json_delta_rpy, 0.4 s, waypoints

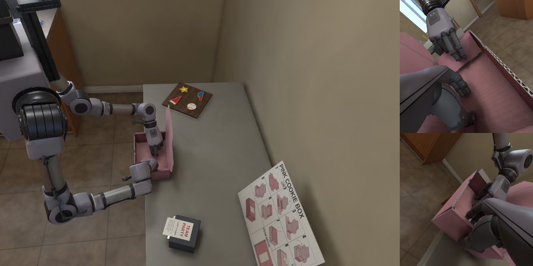R 355 -168 44, 22 -11 -97, 37 93 -2, 36, tips 15 36 125, 24 89 126, 5 86 125, -11 40 66, -27 37 60. L 436 -18 18, 9 -4 -100, 20 98 -2, 38, tips 14 -21 124, 23 -72 125, 5 -75 125, -11 -40 65, -27 -37 59. Base. Camera 121 -887 1252, 37 54 -76, 87 -48 8

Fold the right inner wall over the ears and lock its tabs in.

{"right": {"position": {"x": -2.0, "y": -1.3, "z": -1.3}, "rotation": {"roll": 0.0, "pitch": 0.2, "yaw": 0.0}, "grip": 0.12, "thumb": {"thumb_x": 0.0, "thumb_y": 4.0, "thumb_z": -0.9}, "index": {"index_x": -0.9, "index_y": -10.6, "index_z": 0.2}, "middle": {"middle_x": 0.0, "middle_y": -8.7, "middle_z": 0.6}, "ring": {"ring_x": 0.0, "ring_y": -0.2, "ring_z": 1.1}, "little": {"little_x": -0.1, "little_y": 0.2, "little_z": 0.5}}, "left": {"position": {"x": -6.0, "y": 0.1, "z": -11.3}, "rotation": {"roll": -0.3, "pitch": 0.4, "yaw": -0.1}, "grip": 0.42, "thumb": {"thumb_x": 0.9, "thumb_y": 1.1, "thumb_z": 0.7}, "index": {"index_x": 0.0, "index_y": -2.4, "index_z": 0.5}, "middle": {"middle_x": 0.0, "middle_y": -0.1, "middle_z": 0.0}, "ring": {"ring_x": -0.1, "ring_y": 0.0, "ring_z": -0.8}, "little": {"little_x": 0.0, "little_y": 0.0, "little_z": 0.1}}, "base": {"forward": 0.1, "left": 0.0, "turn_left": 0.0}}
